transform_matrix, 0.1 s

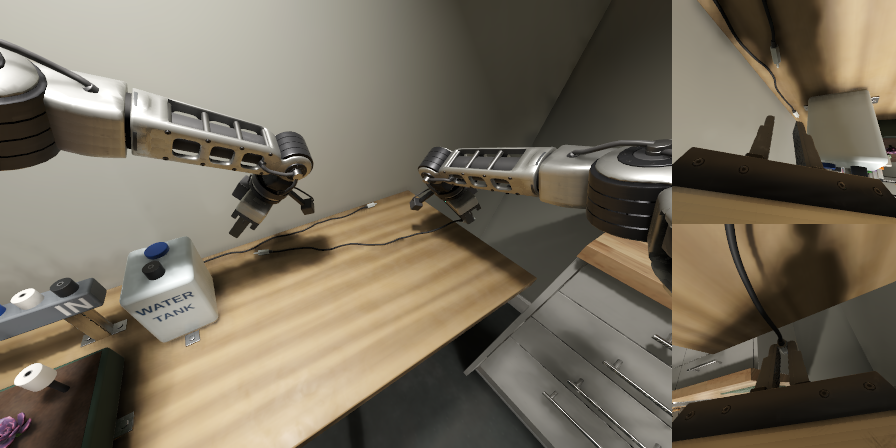R 609 -345 60, 14 -63 -76, 98 21 0, 12. L 499 204 121, 8 63 -77, -99 13 0, 27. Base. Head 0 40. Camera 125 0 441, 77 0 -64, 0 -100 0
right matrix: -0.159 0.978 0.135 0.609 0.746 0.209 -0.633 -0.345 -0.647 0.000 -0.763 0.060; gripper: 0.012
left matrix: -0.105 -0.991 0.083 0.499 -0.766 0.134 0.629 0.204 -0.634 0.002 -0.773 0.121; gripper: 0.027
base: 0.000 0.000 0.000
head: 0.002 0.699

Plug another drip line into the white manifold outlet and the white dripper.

right matrix: -0.159 0.978 0.135 0.609 0.746 0.208 -0.633 -0.345 -0.647 0.000 -0.763 0.060; gripper: 0.000
left matrix: -0.052 -0.998 0.039 0.506 -0.771 0.065 0.633 0.198 -0.634 0.002 -0.773 0.108; gripper: 0.020
head: 0.003 0.700
